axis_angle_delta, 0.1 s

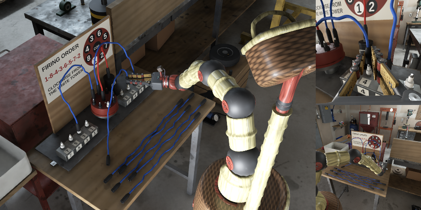R 684 -456 127, 99 15 -7, 15 -99 0, 16. Base. Camera 52 937 1440, 23 -67 -70, -95 -32 0

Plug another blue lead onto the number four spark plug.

position: 0.0 -0.1 -1.5; rotation: 0.30 -0.95 -0.03 0.5; gripper: 0.0
base: 0.0 0.0 0.0
